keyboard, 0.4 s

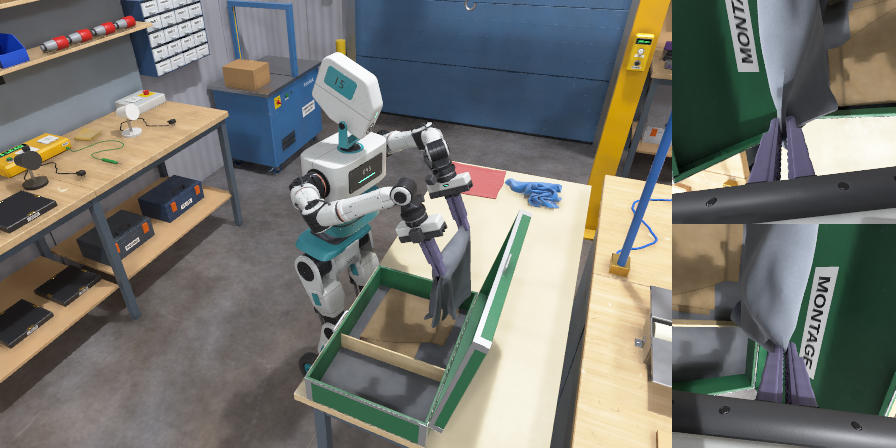R 257 917 1079, 41 89 -21, 79 -46 -40, 4. L 367 918 1287, 34 88 -33, -80 45 40, 8. Base. Camera 1319, -2 57 82, 100 4 0

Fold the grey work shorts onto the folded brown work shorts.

R> x2 L> x3
